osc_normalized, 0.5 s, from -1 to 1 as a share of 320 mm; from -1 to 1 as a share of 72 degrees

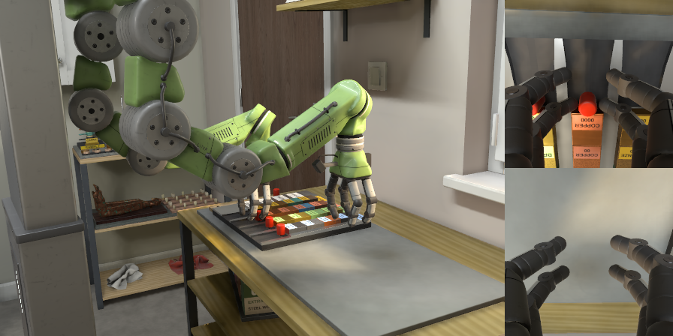R 495 -200 123, 0 0 -100, 8 100 0, 46, tips 19 -31 147, 18 31 147, -18 31 147, -18 -31 147. L 431 132 53, -12 1 -99, 9 100 0, 36, tips 18 25 146, 18 -26 147, -18 -20 145, -18 20 145. Base. Camera -228 -1062 498, 47 85 -23, 87 -49 -4

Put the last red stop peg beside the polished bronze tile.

[0.000, 0.000, 0.000, 0.000, 0.000, 0.000, 0.27, 0.000, 0.000, 0.000, 0.000, 0.000, 0.000, 0.000, 0.000, 0.000, 0.000, 0.000, 0.000, 0.044, 0.045, 0.074, 0.000, 0.000, 0.000, 0.42, 0.000, 0.004, 0.000, 0.000, 0.000, 0.000, 0.000, -0.011, 0.004, 0.000, 0.010, 0.004, 0.000, 0.000, 0.000]
